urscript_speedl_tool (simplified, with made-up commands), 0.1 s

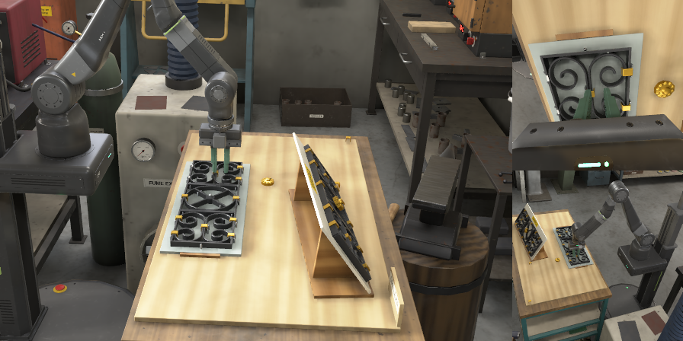R -76 809 1656, 0 100 0, 100 0 -3, 20. Base. Camera 858, 1 44 90, 100 -3 0

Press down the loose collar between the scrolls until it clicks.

speedl(in_tool([0.000, 0.000, 0.000, 0.00, 0.00, 0.00]), a=5)
rq_move(209)
set_base([0.000, 0.000, 0.00])
